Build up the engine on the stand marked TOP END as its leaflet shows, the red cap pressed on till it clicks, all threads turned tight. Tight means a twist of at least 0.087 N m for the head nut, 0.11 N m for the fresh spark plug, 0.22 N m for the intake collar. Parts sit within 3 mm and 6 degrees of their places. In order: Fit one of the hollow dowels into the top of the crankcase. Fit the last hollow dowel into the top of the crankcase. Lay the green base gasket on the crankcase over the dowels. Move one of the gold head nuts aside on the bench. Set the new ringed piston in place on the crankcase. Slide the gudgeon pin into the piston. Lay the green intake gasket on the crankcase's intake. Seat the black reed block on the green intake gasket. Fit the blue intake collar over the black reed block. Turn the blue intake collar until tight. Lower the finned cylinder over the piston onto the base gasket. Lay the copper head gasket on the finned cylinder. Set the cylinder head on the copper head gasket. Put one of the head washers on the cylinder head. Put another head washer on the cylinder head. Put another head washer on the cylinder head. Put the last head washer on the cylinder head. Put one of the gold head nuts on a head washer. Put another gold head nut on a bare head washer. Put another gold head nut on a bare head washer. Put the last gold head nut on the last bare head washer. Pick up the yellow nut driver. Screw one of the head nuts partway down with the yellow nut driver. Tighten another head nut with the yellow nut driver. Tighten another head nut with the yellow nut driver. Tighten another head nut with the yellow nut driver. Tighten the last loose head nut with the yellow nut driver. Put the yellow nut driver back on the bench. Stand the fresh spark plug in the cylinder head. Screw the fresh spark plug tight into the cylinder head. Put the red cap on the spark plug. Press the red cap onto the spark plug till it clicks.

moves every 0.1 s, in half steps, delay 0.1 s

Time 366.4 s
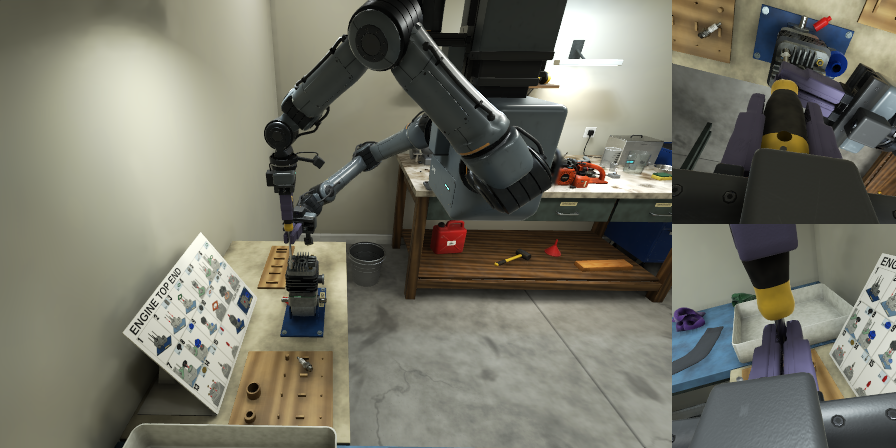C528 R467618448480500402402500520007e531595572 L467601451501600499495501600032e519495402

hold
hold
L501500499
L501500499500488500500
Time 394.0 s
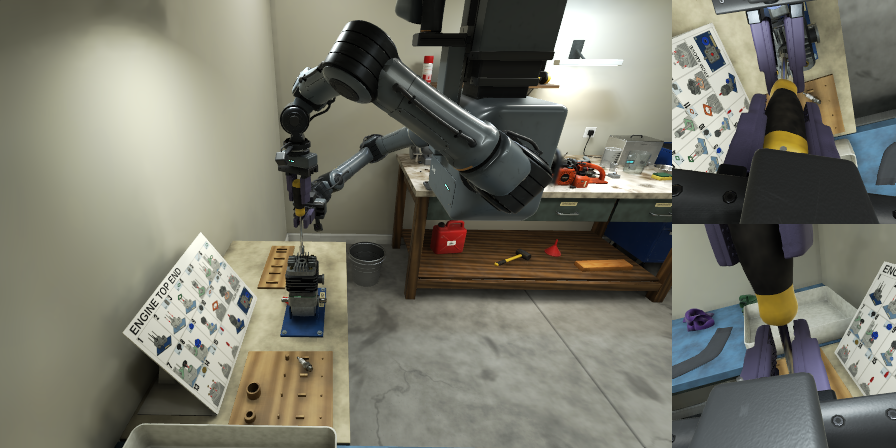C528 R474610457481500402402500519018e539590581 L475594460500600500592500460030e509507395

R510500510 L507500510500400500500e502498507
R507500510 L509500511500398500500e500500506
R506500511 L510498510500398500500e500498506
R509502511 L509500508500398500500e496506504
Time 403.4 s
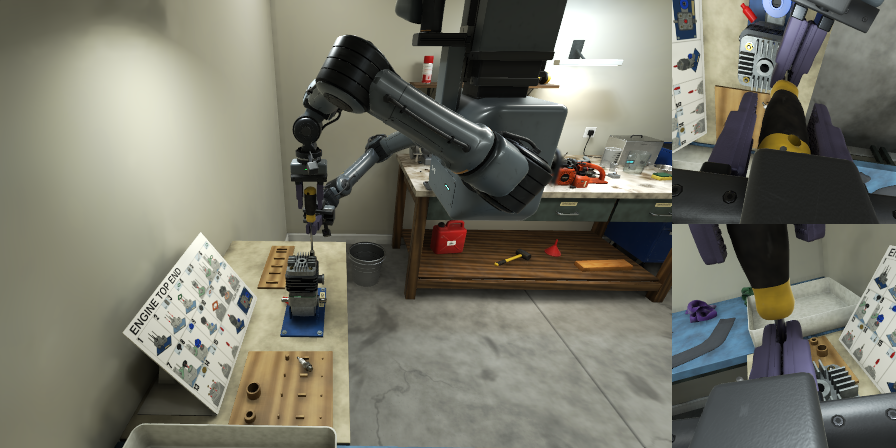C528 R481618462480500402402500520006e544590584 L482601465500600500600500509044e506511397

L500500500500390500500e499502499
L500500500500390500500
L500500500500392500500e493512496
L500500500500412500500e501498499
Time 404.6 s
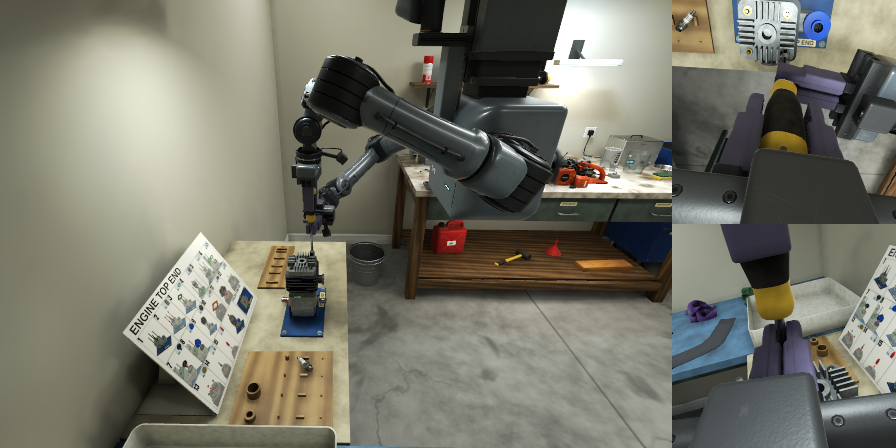C528 R481618462480500402402500520006e544590584 L482601464500600500514500599034e502517395

L500500500500500500495
hold
L500500500500504500495
L500500500500524500504e511478505
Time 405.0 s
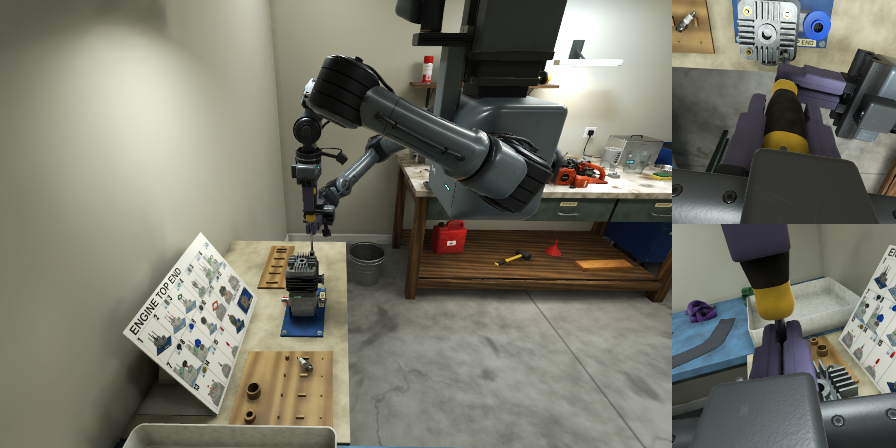C528 R481618462480500402402500520006e544590584 L482601464500600500515500599031e502517395

L500500500500548500500
L500500500500576500500e516472507
L500500500500598500500
L500500500500608500500
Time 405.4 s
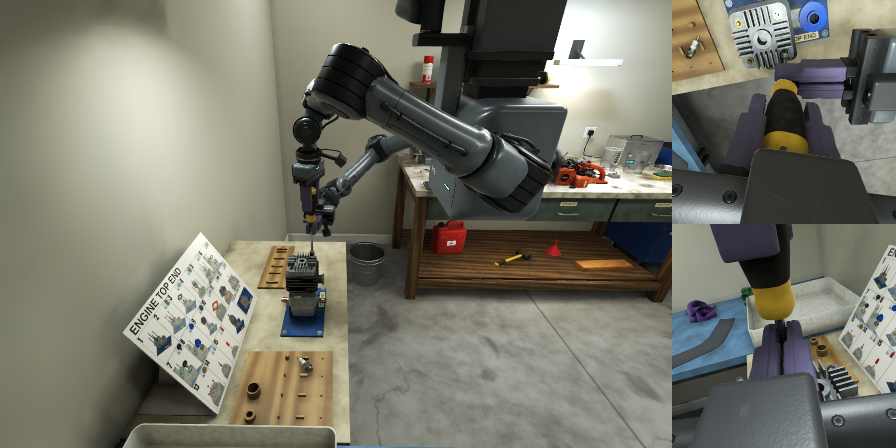C528 R481618462480500402402500520007e544590585 L482601464500600500548500588031e505513396

L500500500500612500500e516472512
L501500501499612501500e514478511
L501500501499610501500
L500500500500610500500
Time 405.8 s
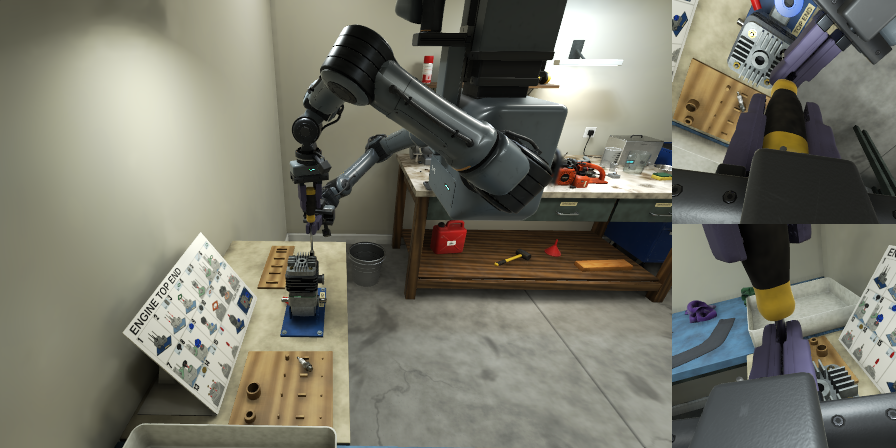C528 R481618462480500402402500520006e544590584 L482601465500600500597500524031e508508397

L500500500500612500500e519472512
L500500500500610500500
L500500500500610500500
L500500500500612500500e523474516
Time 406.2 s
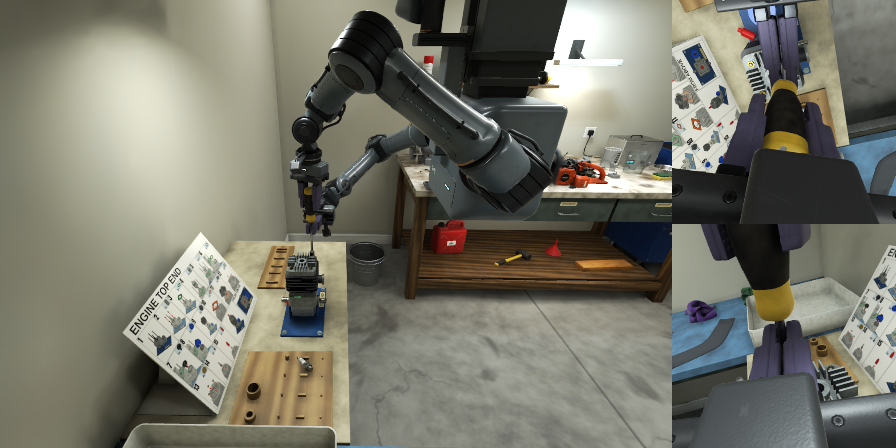C528 R481618462480500402402500520006e544590584 L482601465500600500583500444031e511503400

L500500500500612500500
L500500500499610501500
L500500500499610501500e525476521
L500500500500610500500
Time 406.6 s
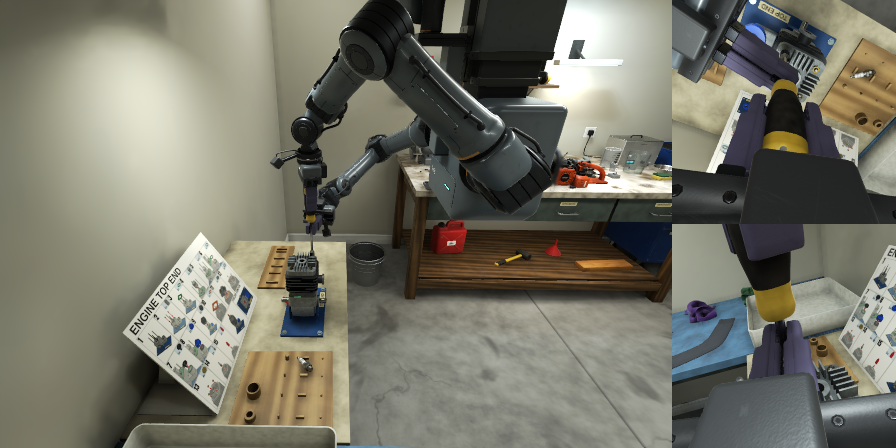C528 R481618462480500402402500520007e544590585 L482601465500600500514500401031e516498403

L499500499500610500500
L500500500500612500500
L500500500500612500500e516488512
L500500500500610500500e510492510
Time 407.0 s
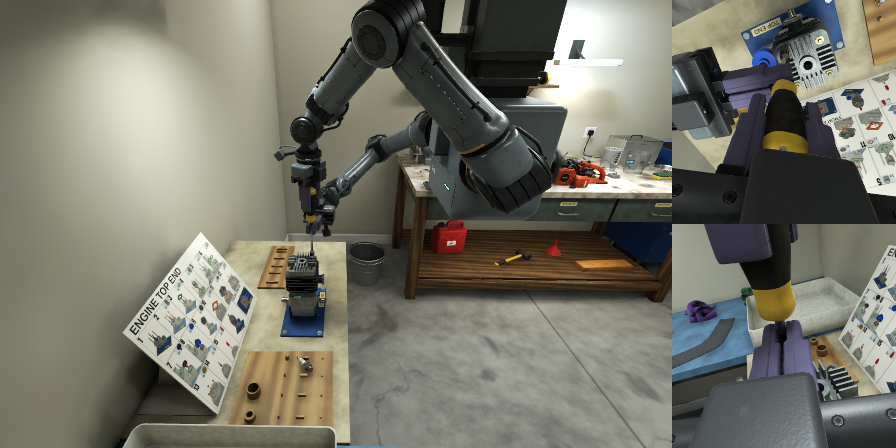C528 R481618462480500402402500520006e544590584 L482601464500600500436500424031e521493407

L500500500500610500500e503496503
L499500501500610500500e499500499
R500500500 L499500501500612500500e499502499
L500500500500612500500e500500497
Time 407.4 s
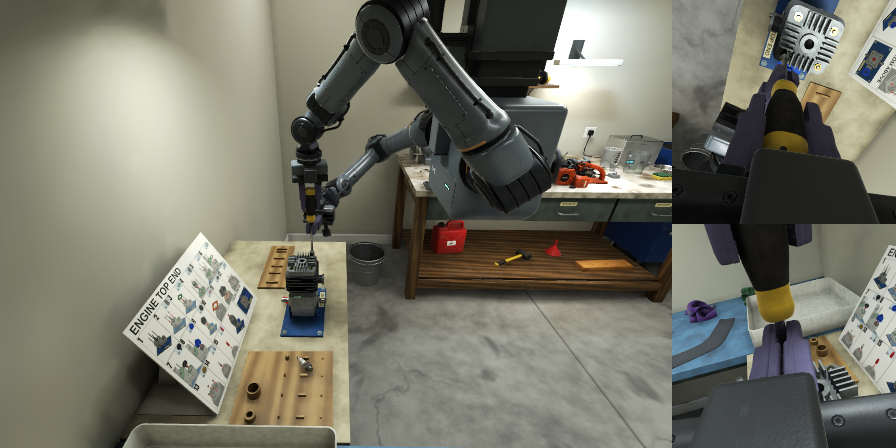C528 R481618462480500402402500520006e544590584 L482601465500600499400500496031e522492408

L500500500501610501500e498500496
L500500500501610499500e501498499
L499500501501612499500e503498503
L500500500500612500500
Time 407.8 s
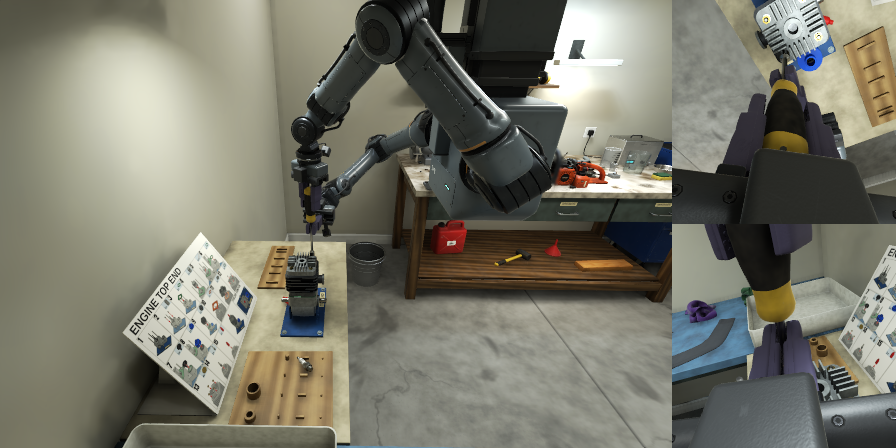C528 R481618462480500402402500520006e544590584 L482601464500600500430500572031e522492408

L501500501500606500500
L500500500500586500500
L500500500500564500500
L500500500500534500500
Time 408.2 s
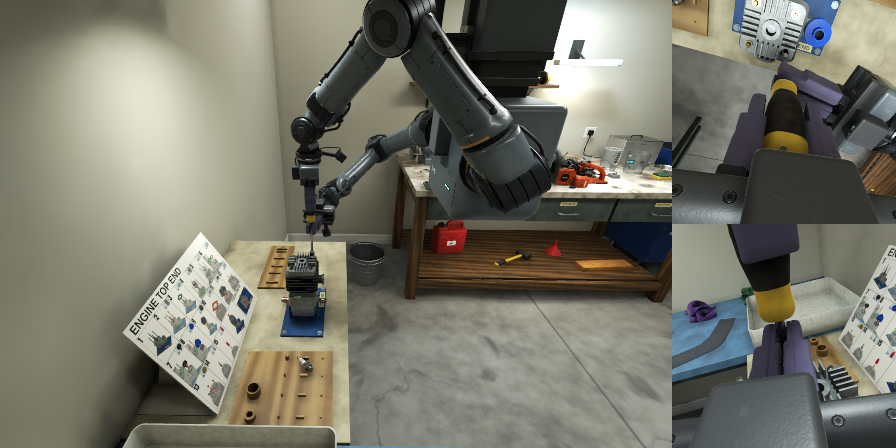C528 R481618462480500402402500520006e544590584 L482601465500600500499500600031e526490411

hold
L500500500500502500500
hold
L500500500500500500513
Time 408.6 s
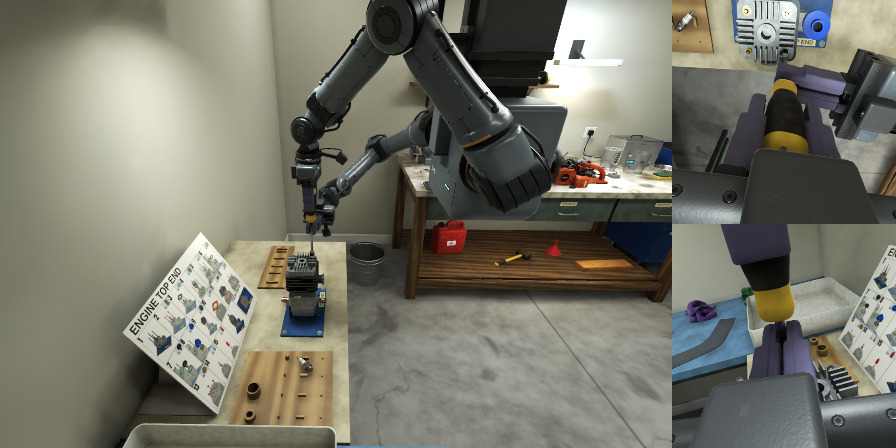C528 R481618462480500402402500520006e544590584 L482601465500600500515500599031e527489412

hold
hold
hold
L500500500500496500500
L500500500500476500500
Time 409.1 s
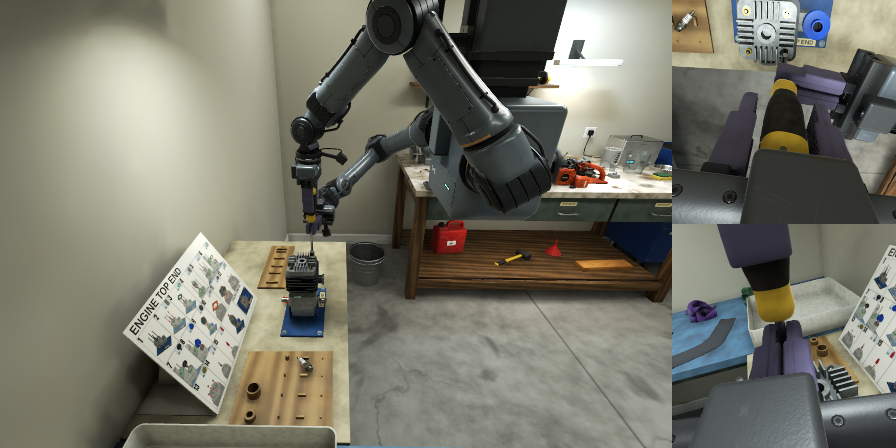C528 R481618462480500402402500520006e544590584 L482601465500600500515500599044e527489412

L500498500500452500500
L500498500500424500500
L500500500500402500500
L500500500500392500500
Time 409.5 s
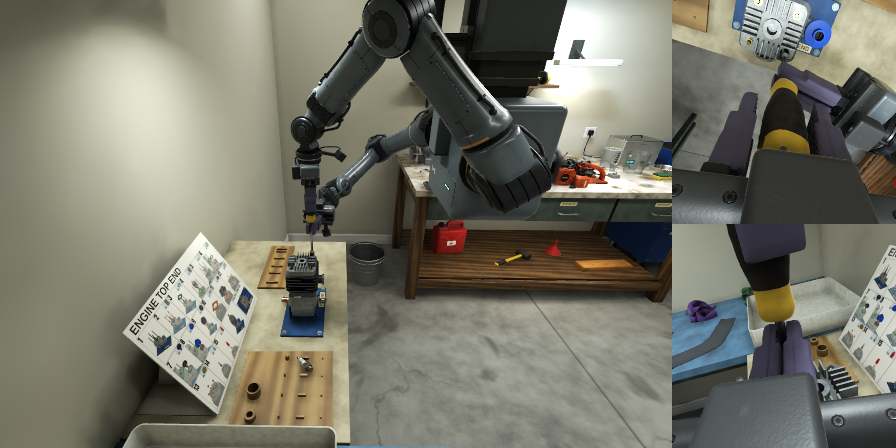C528 R481618462480500402402500520006e544590584 L482601465500600500480500598044e524491410

L500500500500390500500
L500500500500390500500
L500500500500390500500
L500500500500390500500
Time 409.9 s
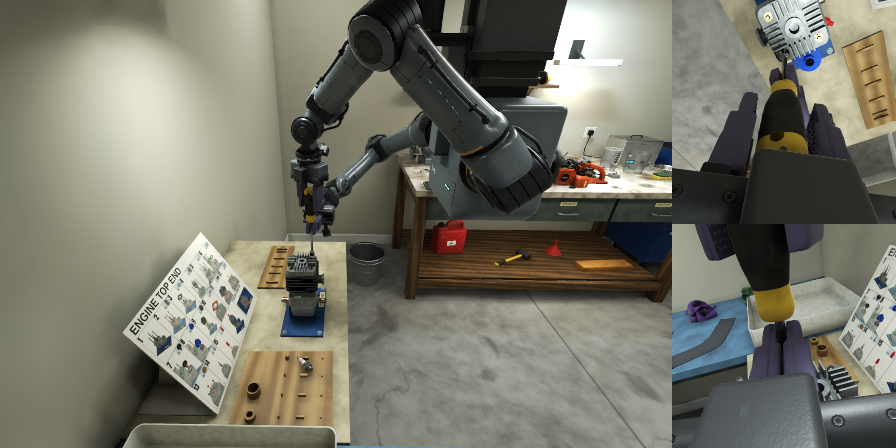C528 R481618462480500402402500520006e544590584 L482601465500600500414500551044e518495405

L500500500500390500500
L500500500500390500500e481520488
L500500500500390500500
L500502500500390500500
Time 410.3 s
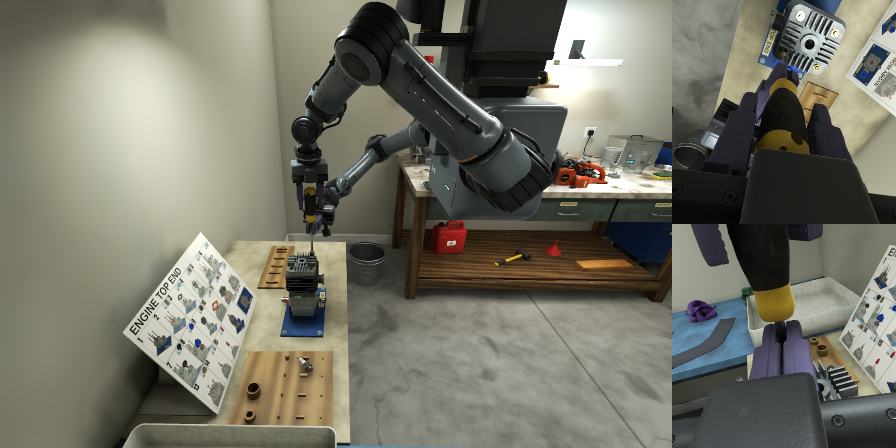C528 R481618462480500402402500520006e544590584 L482601465500600500404500471044e513501401

L500500500500390500500
L500500500500390500500
L500500500500388500500e486522495
L500500500500390500500
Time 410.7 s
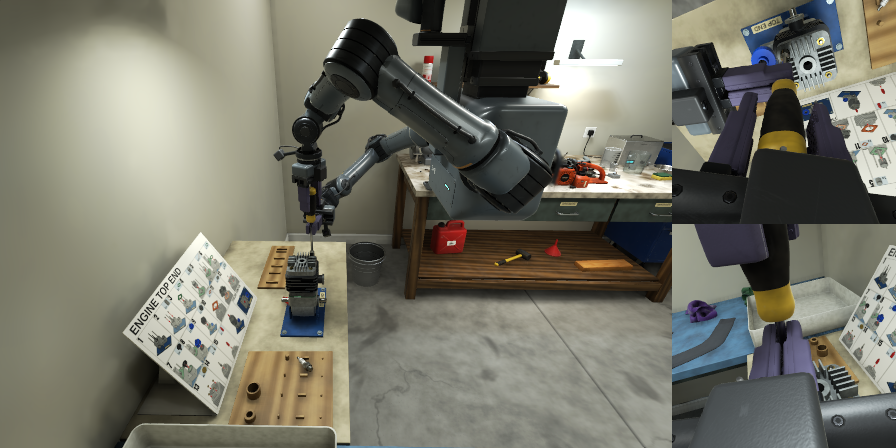C528 R481618462480500402402500520006e544590584 L482601465500600500458500409044e508507398

L500500500500390500500
L500500500500390500500e487520496
L500500500500390500500e497504503
L500500500500390500500e500502503
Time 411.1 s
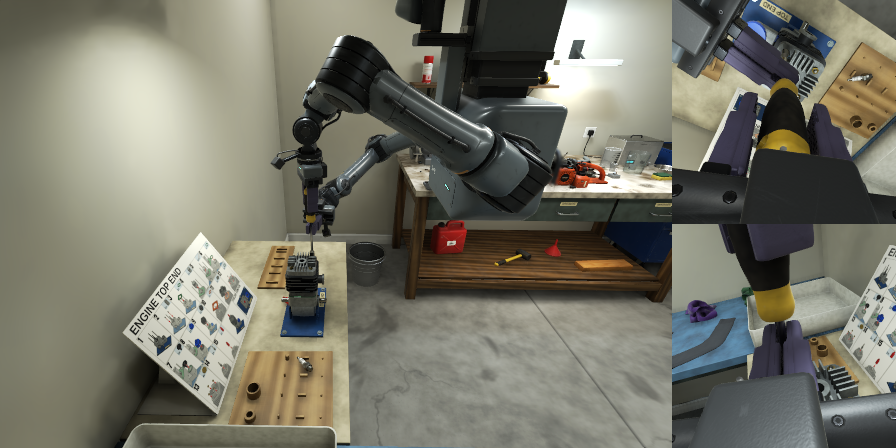C528 R481618462480500402402500520006e544590584 L482601465500600500539500408044e505511396

L500502500500390500500e500500503
L500500500500390500500e499502501
L500500500500390500500e501498501
L500500500501388499500e500502500
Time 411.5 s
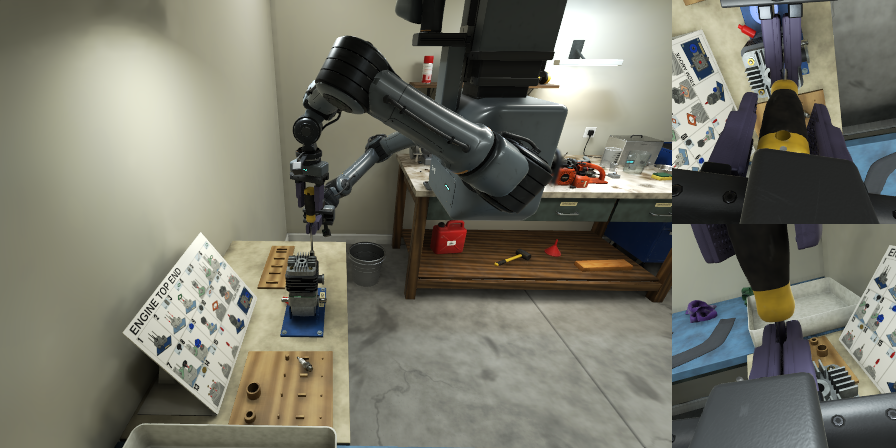C528 R481618462480500402402500520006e544590584 L482601465499600500594501467044e505512396

L500500500500390500500e500498500
L500500500500390500500e503494503
L501500501500390500500e501498501
L500500500500390500500
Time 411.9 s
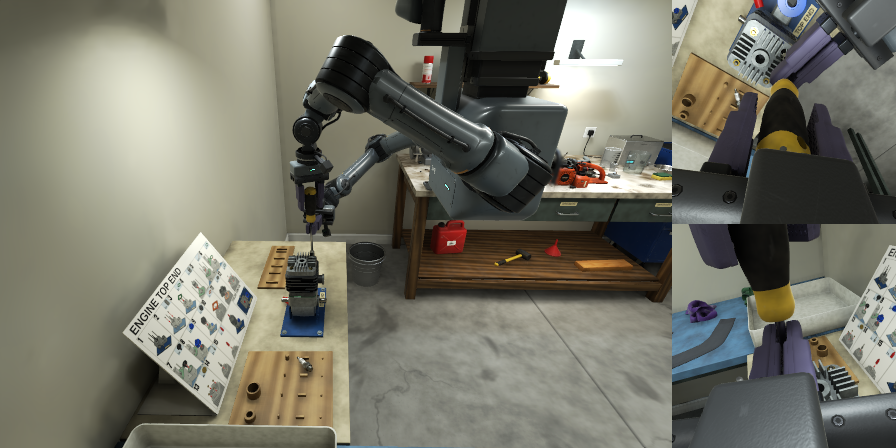C528 R481618462481500402402500519006e544590584 L482601465500600500588500548044e506511397

L500500500500394500500e489520495
L500500500500412500500
L500500500500436500495e486528492
L500500500500466500500
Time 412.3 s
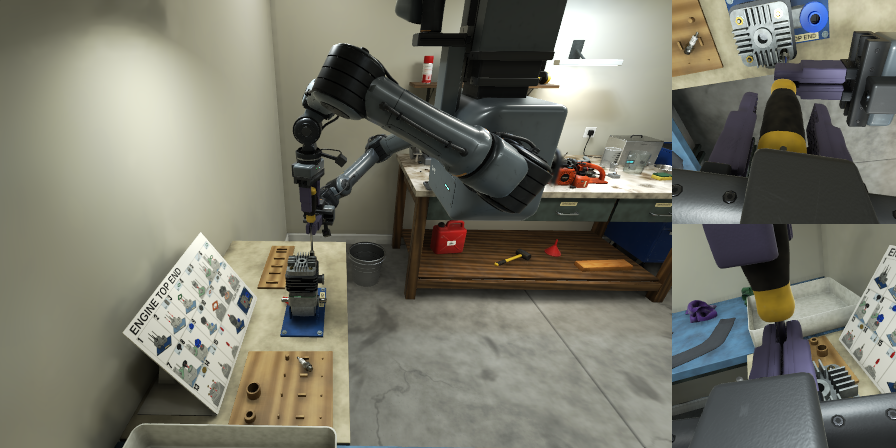C528 R481618462480500402402500520006e544590584 L482601465500600500530500596044e504514396

L500500500500490500495
hold
L500500500500500500495
hold
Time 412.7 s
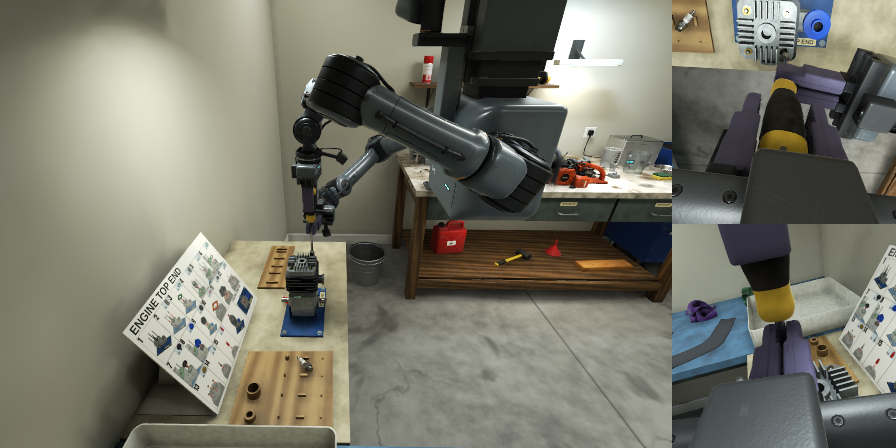C528 R481618462480500402402500520006e544590584 L482601465500600500515500599039e503517395

L500500500500500500495
hold
L500500500500500500495
hold
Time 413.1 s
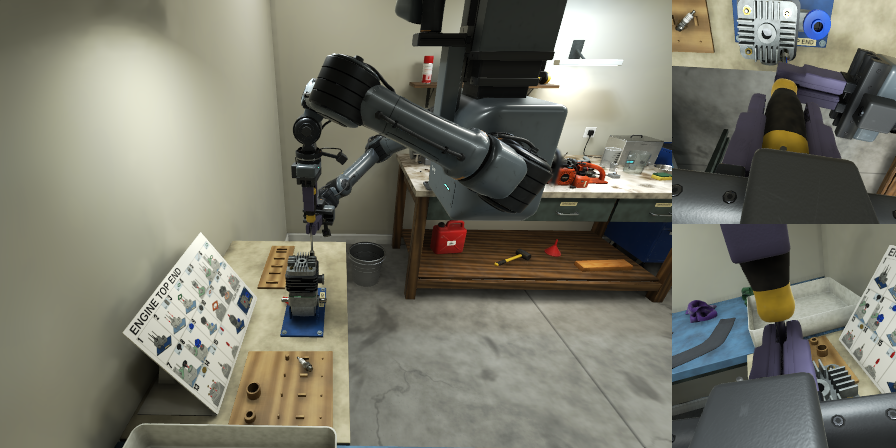C528 R481618462481500402402500519006e544590584 L482601465500600500515500599031e503517395

L500500500500504500495
L500500500500524500504e507484501
L500500500500548500500e514472502
L500500500500576500500
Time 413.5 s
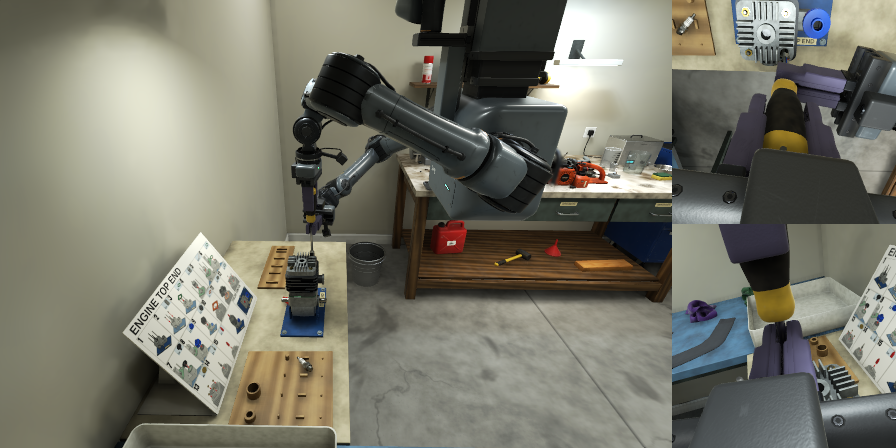C528 R481618462480500402402500520006e544590584 L482601465500600500522500598030e503516396

L500500500500600500500e514474505
L500500500500610500500
L500500500500610500500
L500500500500610500500
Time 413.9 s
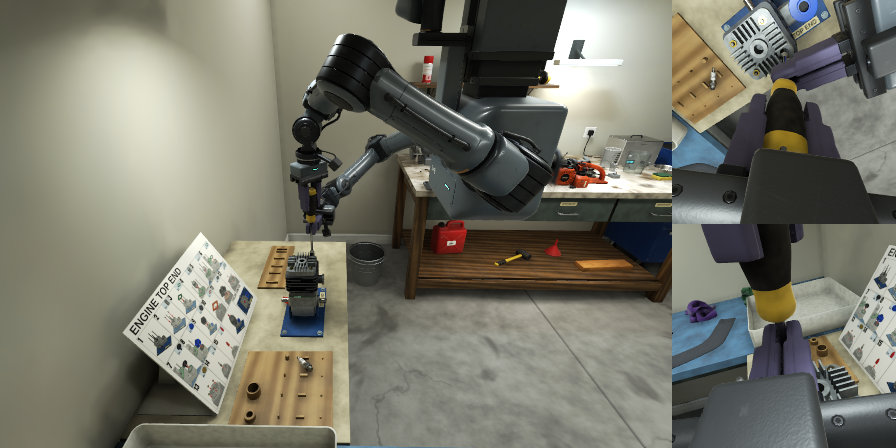C528 R481618462480500402402500520006e544590584 L482601465500600500579500561030e506510397

L500500500500612500500
L500500500500612500500
L500500500500610500500e520474511
L500500500500610500500
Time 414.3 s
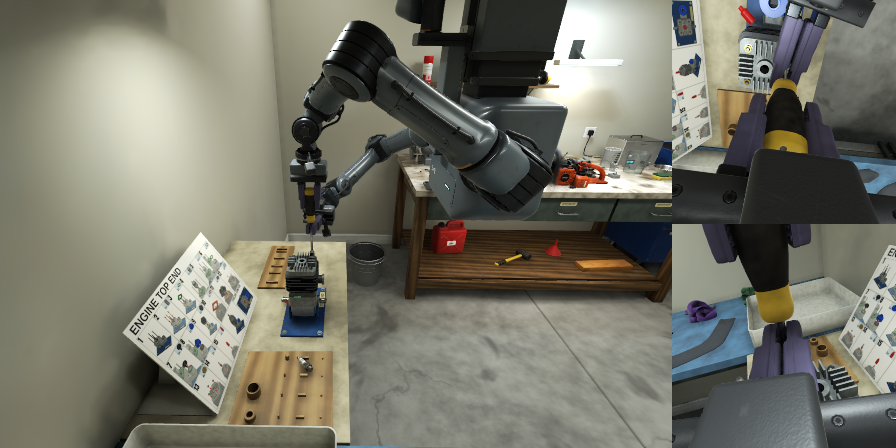C528 R481618462480500402402500520006e544590584 L482601464500600500598500482030e509506398

L500500500500610500500
L501500501500612500500e522474515
L500500500500612500500
L500500500500610500500e524474518
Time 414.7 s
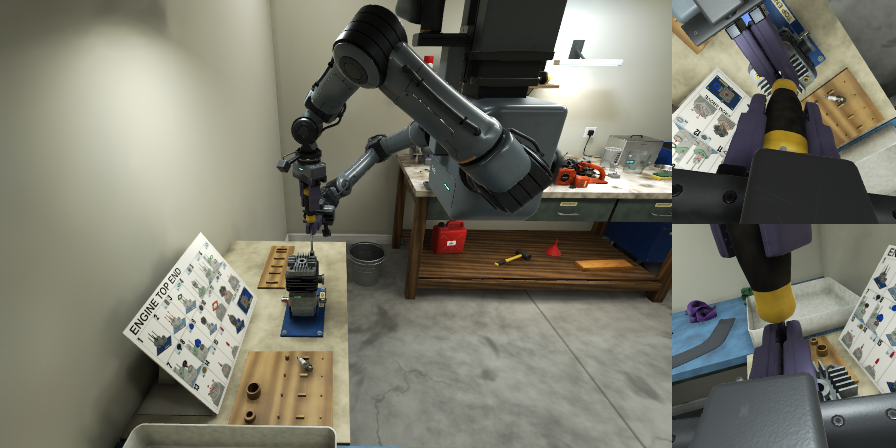C528 R481618462480500402402500520006e544590585 L482601465500600500553500415030e514500401

L500500500500610500500
L500500500500610500500
L500500500500610500500e526476522
L500500500500612500500
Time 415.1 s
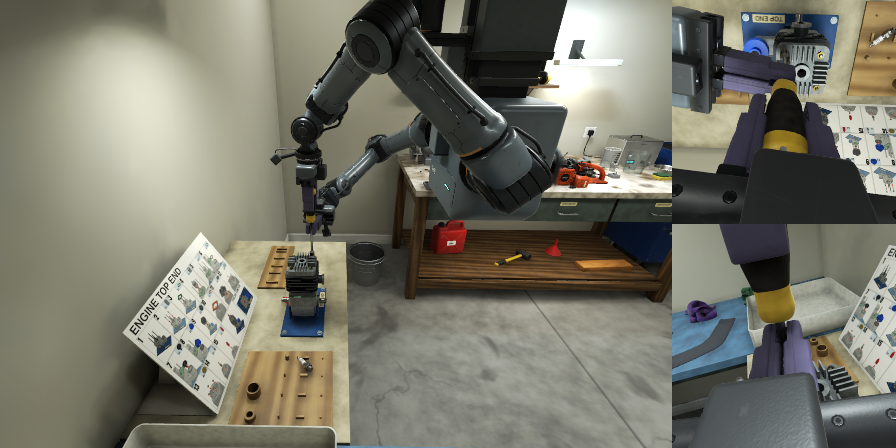C528 R481618462480500402402500520007e544590584 L482601465500600500473500404030e518495405

L500502500500612503500e513490510
L500502500501610501500e506498503
L500502500500610500500e501500499
L500502500500610500500e499502499
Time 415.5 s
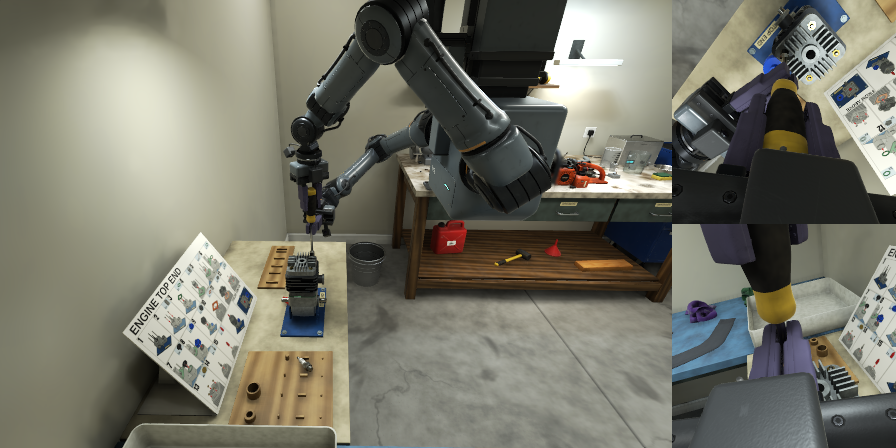C528 R481618462480500402402500520006e544590584 L482601465500600500410500456030e522492408

L500502500500610500500e499500499
L500502500500612500500e499500499
L500502500500612500500e496502496
L500502500500610500500e500500500
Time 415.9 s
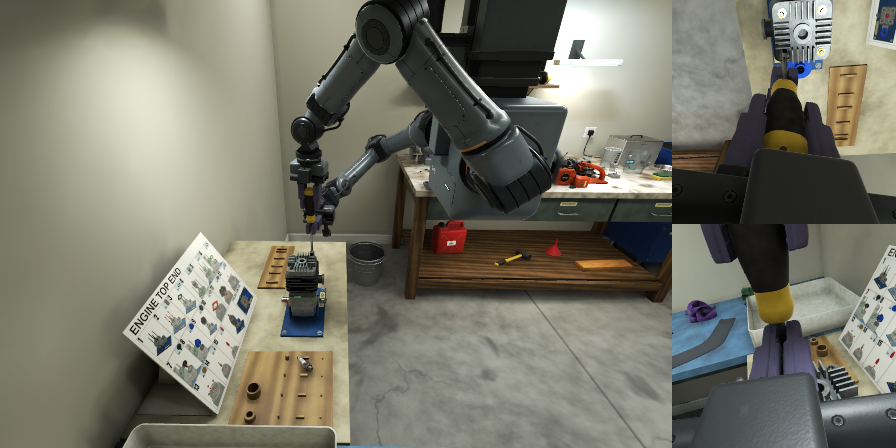C528 R481618462480500402402500520006e544590584 L482601465500600500407500538030e522492408

L500502500500610500500e503498503
L500502500500612500500
L500502500500608500500
L500502500500588500500
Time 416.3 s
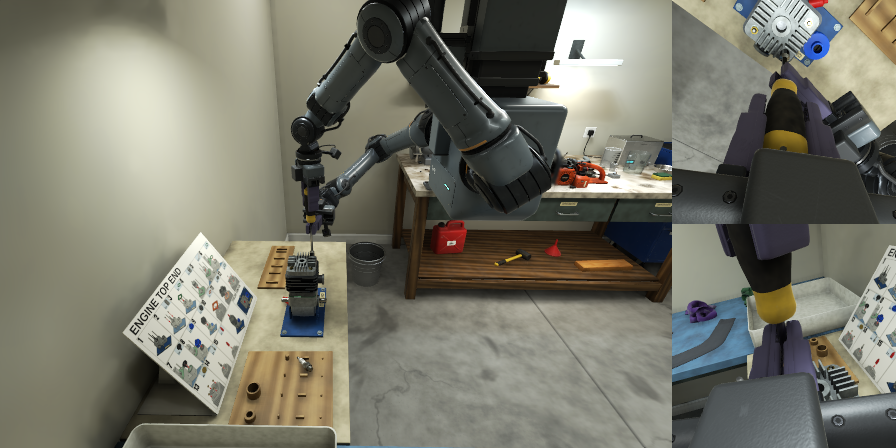C528 R481618462480500402402500520007e544590584 L482601465500600500466500594030e523492409

L500502500500562500500
L500502500500534500500
hold
hold
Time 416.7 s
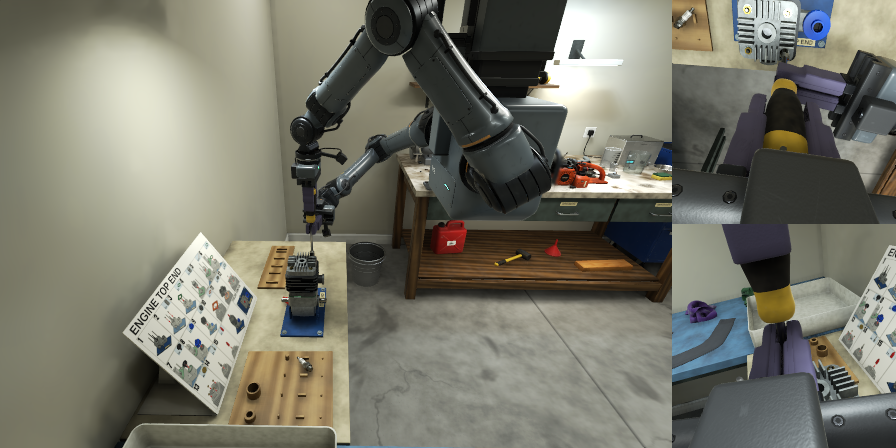C528 R481618462480500402402500520006e544590584 L482601465500600500514500599030e526490412

L500502500500500500514
hold
hold
hold
hold
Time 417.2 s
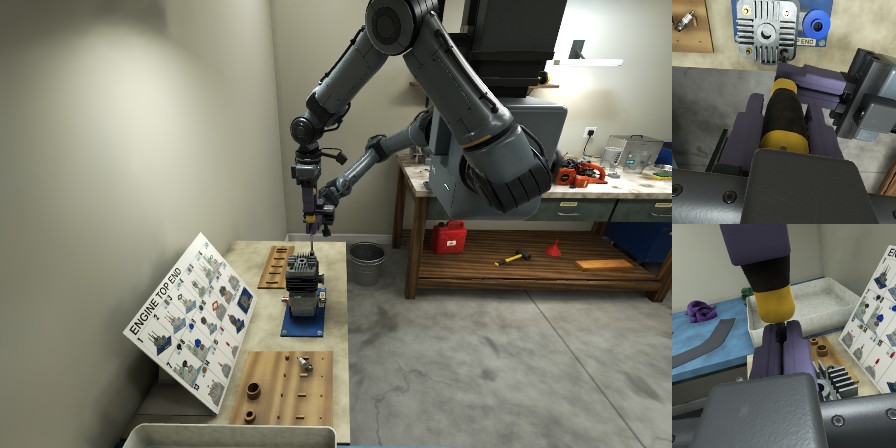C528 R481618462480500402402500520006e544590584 L482601465500600500515500599041e526490412

hold
L500500500500496500500
L500500500500476500500
L500500500500452500500
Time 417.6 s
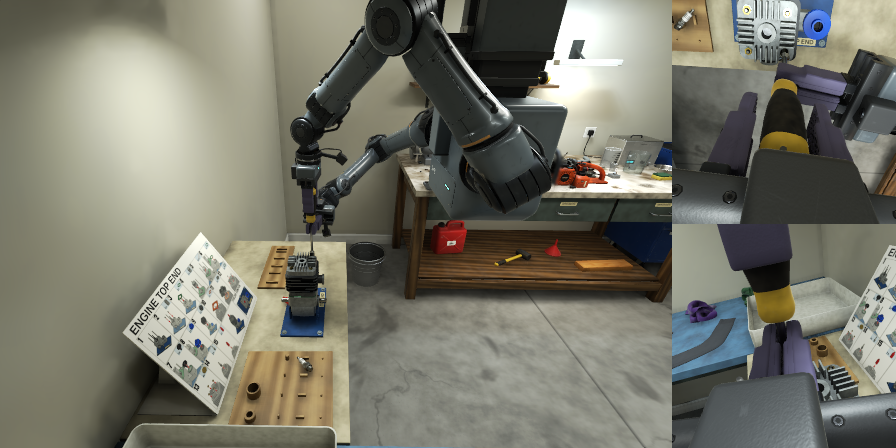C528 R481618462480500402402500520006e544590584 L482601465500600500512500599044e526490412

L500500500500424500500
L500500500500400500500
L500500500500392500500
L500500500499390501500
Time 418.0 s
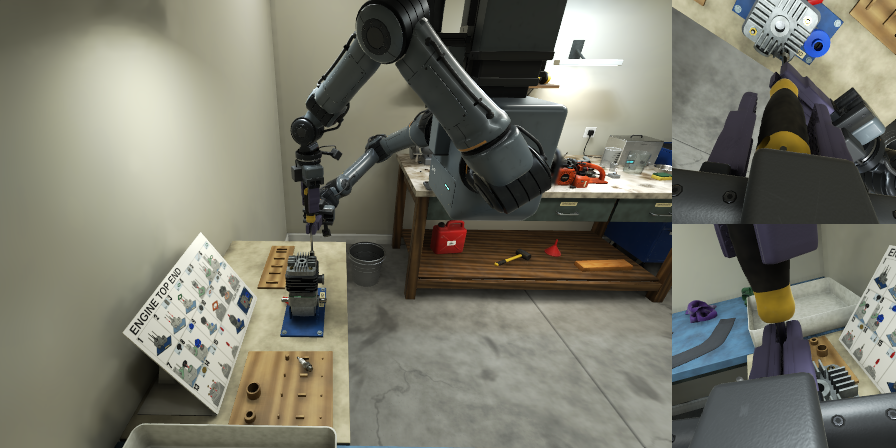C528 R481618462480500402402500520006e544590584 L482601465500600500451500587044e522492408

L500500500499390501500
L500500500500390500500
L500500500500390500500
L500500500500390500500e480520486
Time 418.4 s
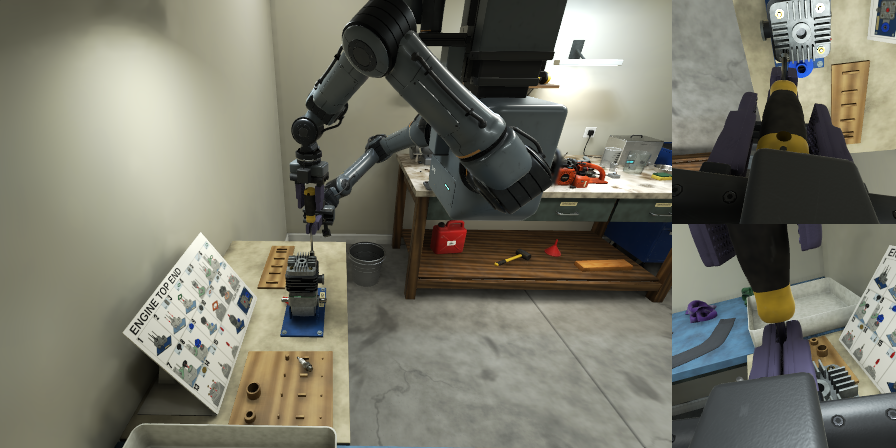C528 R481618462480500402402500520006e544590584 L482601464500600500402500522044e516497403

L500500500500390500500
L500500500500390500500
L501500501500390500500
L500500500500390500500
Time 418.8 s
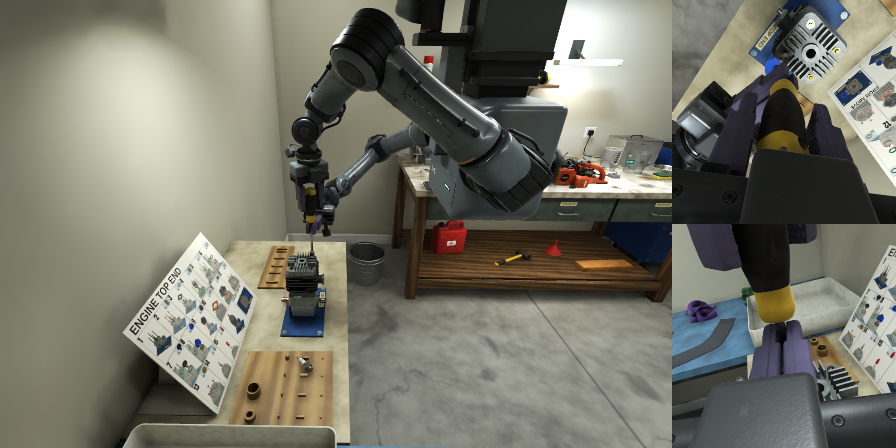C528 R481618462480500402402500520006e544590584 L482601465500600500418500443044e512502400

L500500500500390500500e484524490
L499500501500390500500
L500500500500388500500
L500502500500390500500
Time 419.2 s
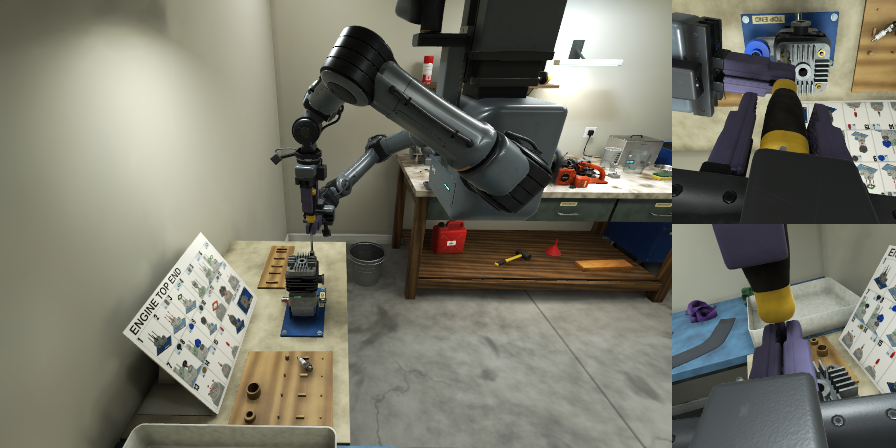C528 R481618462480500402402500520006e544590584 L482601465500600500488500401044e508508398

L500502500500390500500e490516499
L500500500499390501500e500500503
L500500500500390500500e500498503
L500500500500390500500e501498501
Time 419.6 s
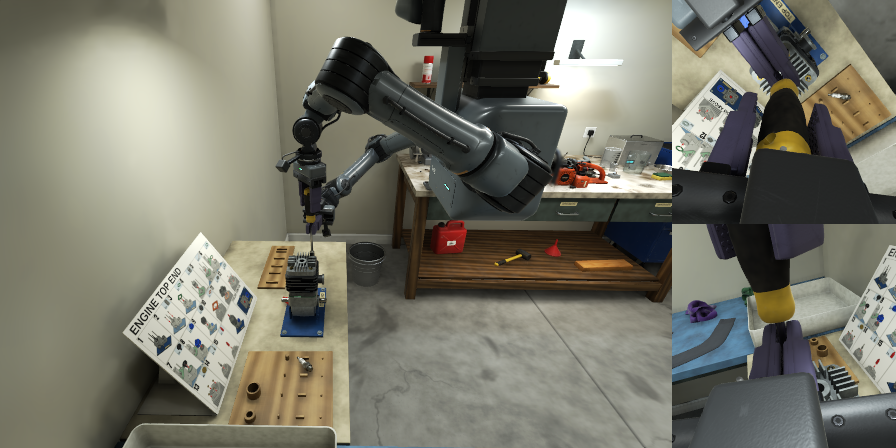C528 R481618462480500402402500520006e544590584 L482601465499600500565500424044e505512396

L500500500500388500500e500502500
L501500501500390500500e501500501
L500500500500390500500e503494503
L500500500500390500500e501496499
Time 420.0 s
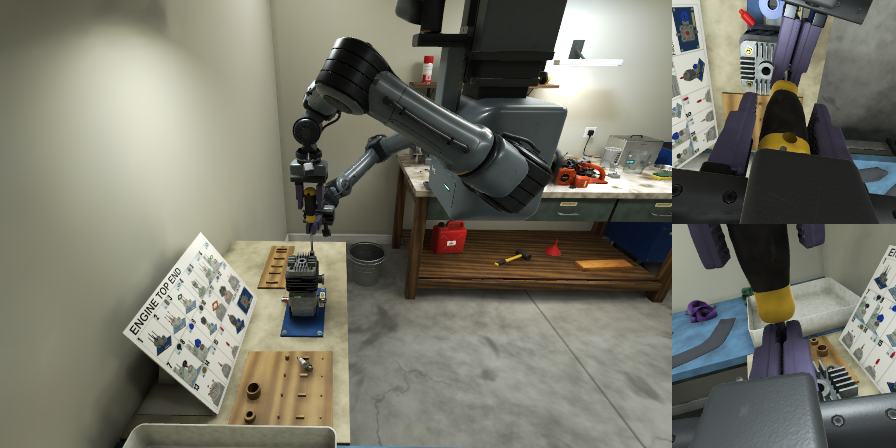C528 R481618462480500402402500520006e544591585 L482601465500600500600500498044e505512396

L500500500500390500500e500498500
L500500500500390500500e499502499
L500500500500388500500
L500500500500392500500e490520493
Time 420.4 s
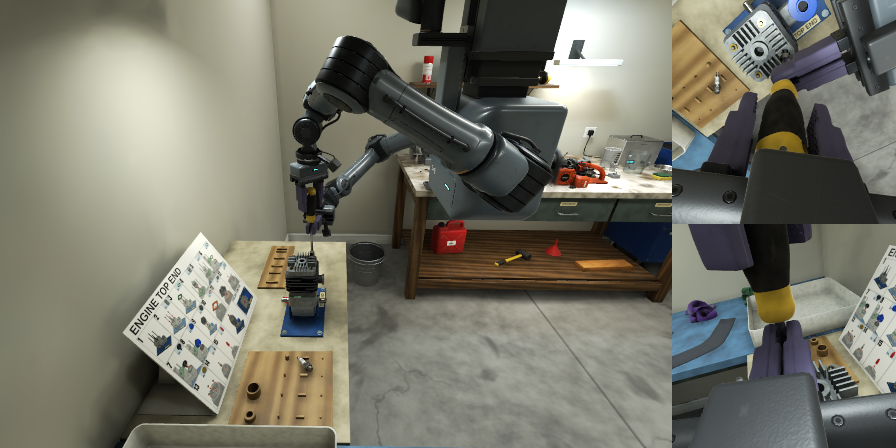C528 R481618462480500402402500520006e544590584 L481601465500600500568501573044e506511397

L500500500500412500500
L500500500500438500495e486528492
L500500500500468500500
L500500500500490500495
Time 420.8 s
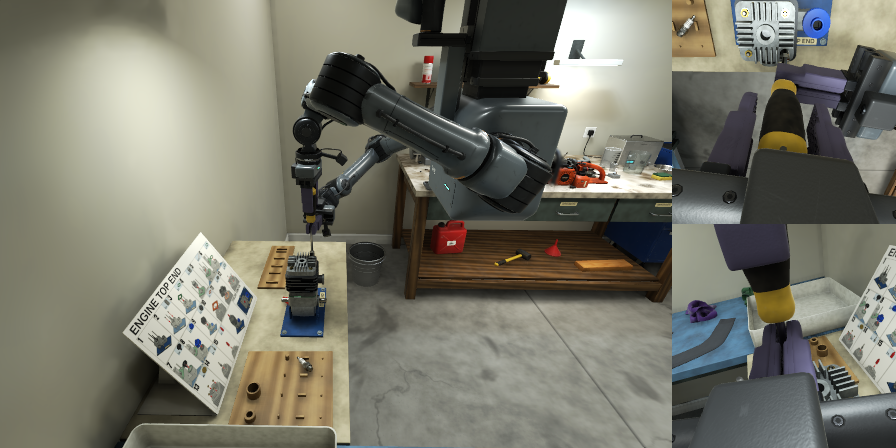C528 R481618462480500402402500520006e544590584 L482601465500600500517500599044e503517396

L500500500500498500495
hold
L500500500500500500495
hold
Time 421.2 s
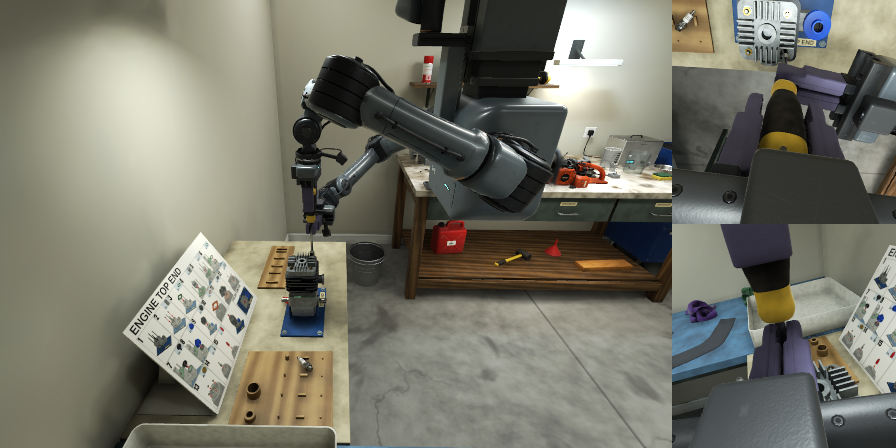C528 R481618462480500402402500520006e544590584 L482601465500600500514500599031e502517395

L500500500500502500495
hold
L500500500500500500495
L500500500500502500504
L500500500500522500500e507484501
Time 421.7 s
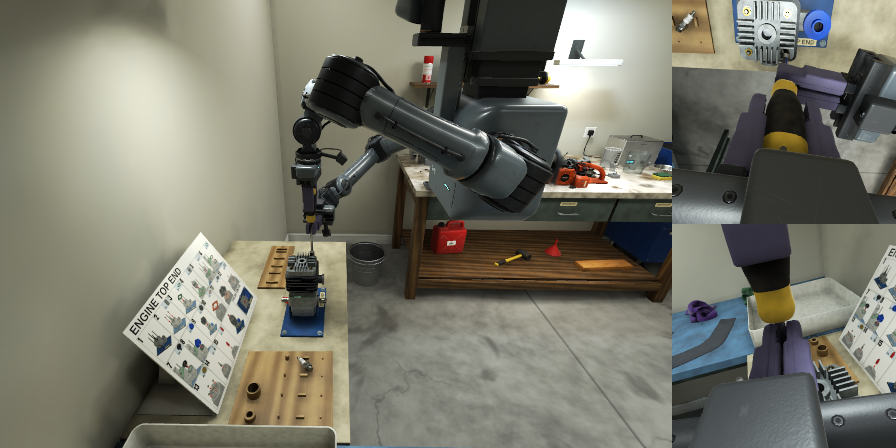C528 R481618462481500402402500519006e544590584 L482601465500600500515500599030e502517395

L500500500500548500500e514472502
L500500500500578500500
L500500500500600500500e514474505
L500500500500608500500
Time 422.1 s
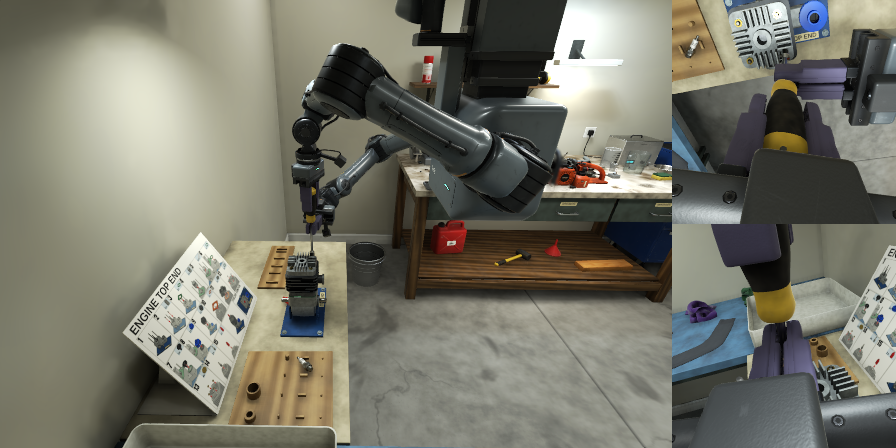C528 R481618462480500402402500520007e544590584 L482601465500600500548500588030e504513396

L500500500500610500500
L500500500500612500500
L501500501500612500500
L501500501501610501500
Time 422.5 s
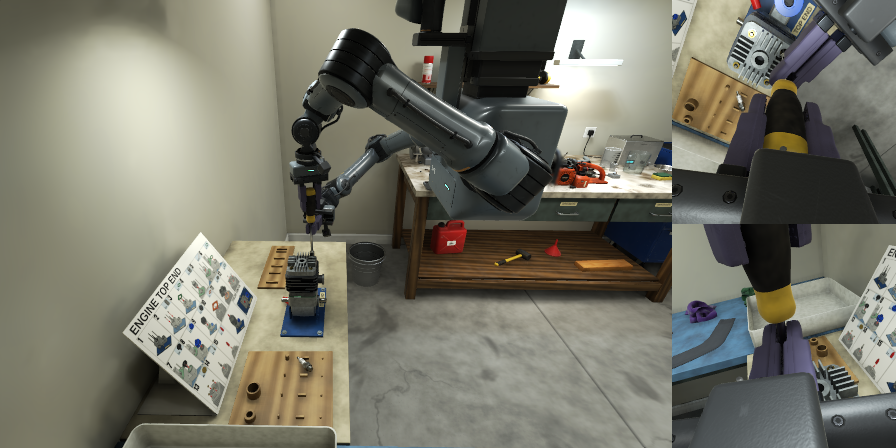C528 R481618462480500402402500520006e544590584 L481601465500600500597500524030e507508397

L500500500501610501500e520474511
L500500500500612500500
L500502500499612501500
L500502500499610501500e522474515
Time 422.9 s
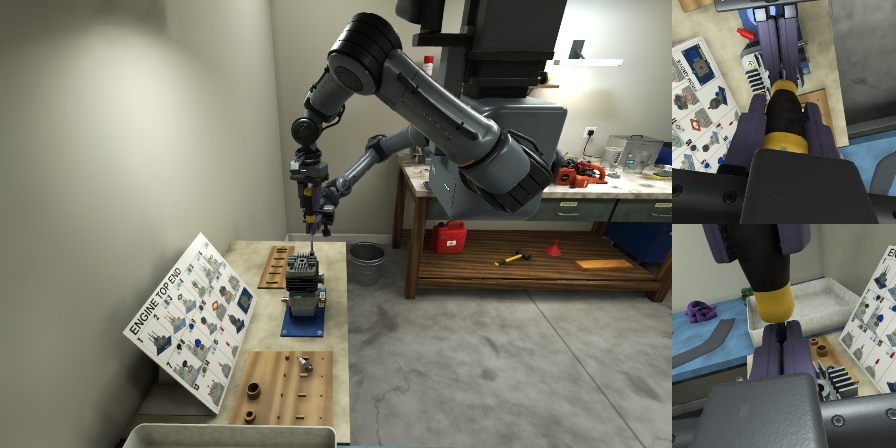C528 R481618462480500402402500520006e544591585 L482601465500600500583500444030e511503400

L500502500500610500500
L500502500500610500500
L500502500501610501500e526474519
L500502500501612501500
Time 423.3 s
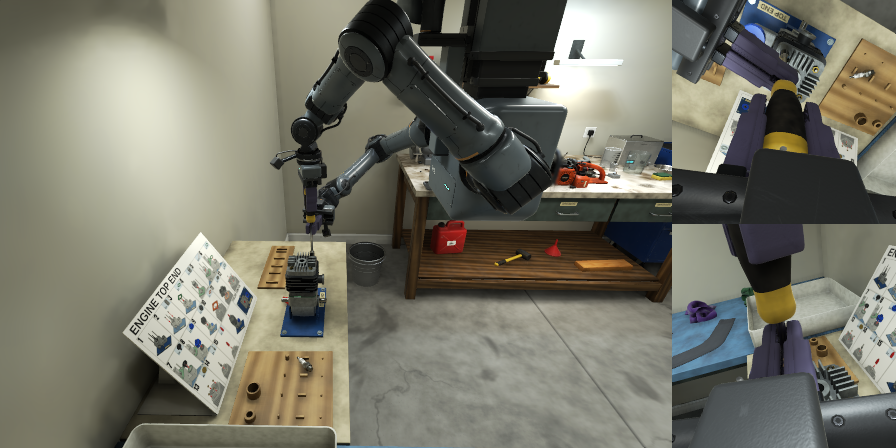C528 R481618462480500402402500520007e544590585 L482601465500600500514500401030e516498403

L500502500500612503500
L500502500499610501500
L500502500500610500500e516488515
L500502500500610500500e506496506
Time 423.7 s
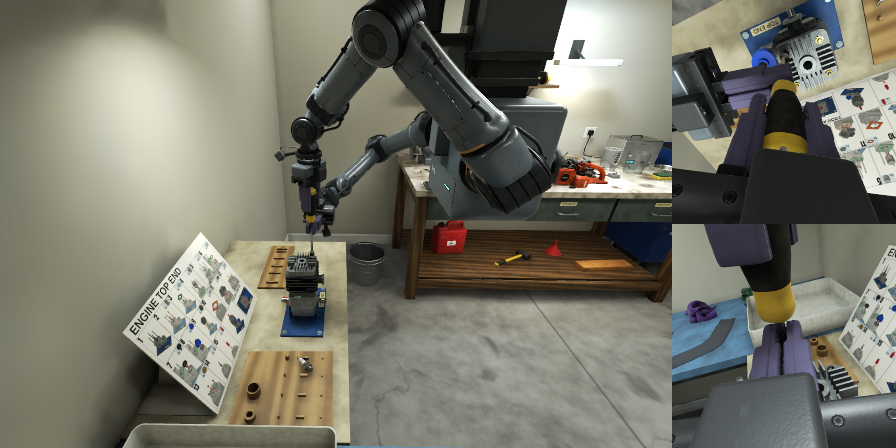C528 R481618462480500402402500520006e544590585 L482601465500600500436500423030e521493407

L500502500500612500500e499502499
L500502500500612500500e494504497
L500502500500610500500e496502499
L500502500500610500500e499500501
